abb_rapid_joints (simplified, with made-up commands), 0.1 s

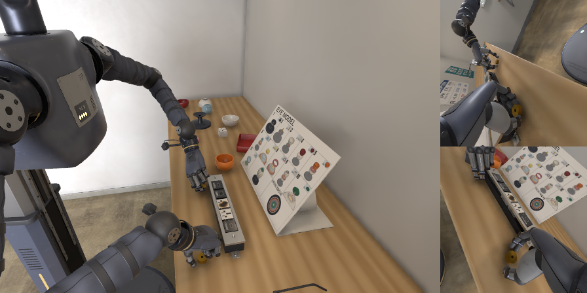R joints 4 44 -41 119 28 -54 11, 390 -144 17, 0 0 -100, 78 63 0, 41, tips 15 19 124, 24 75 126, 7 75 125, -10 40 66, -21 39 60. L joints 41 62 -85 114 66 -24 -55, 388 164 18, 39 -4 -92, 10 100 -1, 22, tips 15 -28 124, 23 -65 125, 6 -66 125, -10 -40 64, -21 -39 57. Torso joints 774. Base. Camera 415 -594 610, 5 87 -49, 100 -6 -1
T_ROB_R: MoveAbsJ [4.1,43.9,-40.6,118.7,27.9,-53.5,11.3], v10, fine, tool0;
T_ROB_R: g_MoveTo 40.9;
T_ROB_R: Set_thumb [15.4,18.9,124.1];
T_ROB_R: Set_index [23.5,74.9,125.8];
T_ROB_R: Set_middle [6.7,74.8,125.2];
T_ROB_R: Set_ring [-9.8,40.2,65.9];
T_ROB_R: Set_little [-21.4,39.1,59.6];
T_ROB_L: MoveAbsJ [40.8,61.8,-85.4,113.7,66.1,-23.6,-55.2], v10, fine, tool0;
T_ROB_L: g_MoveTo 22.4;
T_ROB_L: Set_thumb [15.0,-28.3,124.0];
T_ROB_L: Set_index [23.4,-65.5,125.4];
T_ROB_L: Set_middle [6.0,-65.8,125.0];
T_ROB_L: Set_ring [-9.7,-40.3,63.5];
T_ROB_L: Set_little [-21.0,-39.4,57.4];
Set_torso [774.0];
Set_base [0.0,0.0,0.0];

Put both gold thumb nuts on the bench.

T_ROB_R: g_MoveTo 40.7;
T_ROB_R: Set_thumb [15.6,19.0,124.1];
T_ROB_R: Set_index [23.5,74.8,125.8];
T_ROB_R: Set_middle [6.6,75.0,125.3];
T_ROB_R: Set_ring [-9.9,40.3,65.3];
T_ROB_R: Set_little [-20.9,39.1,59.0];
T_ROB_L: MoveAbsJ [40.8,61.7,-85.3,113.7,66.0,-23.6,-55.2], v10, fine, tool0;
T_ROB_L: g_MoveTo 7.4;
T_ROB_L: Set_thumb [15.9,-33.6,123.1];
T_ROB_L: Set_index [23.4,-61.5,124.4];
T_ROB_L: Set_middle [6.0,-62.1,124.1];
T_ROB_L: Set_ring [-9.7,-40.3,60.5];
T_ROB_L: Set_little [-20.1,-39.4,55.6];
